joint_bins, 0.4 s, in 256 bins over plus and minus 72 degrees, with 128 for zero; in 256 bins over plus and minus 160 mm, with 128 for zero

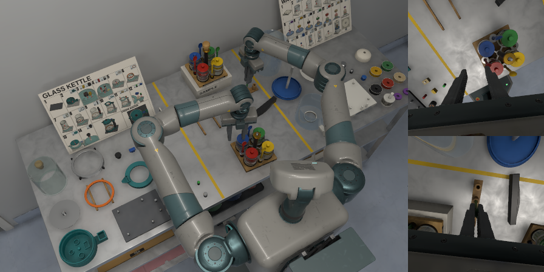R joints 91 37 -93 66 -88 89 -61, 749 -333 881, 0 1 -100, -100 0 0, 6. L joints 99 5 -87 104 -81 91 78, 476 -98 961, 0 -1 -100, -38 -93 1, 44. Torso joints 628. Base. Camera -161 395 2291, 45 -25 -86, -48 -88 0

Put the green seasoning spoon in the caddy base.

133 128 130 131 130 134 128 0 128 128 128 128 128 128 128 87 128 128 128 128
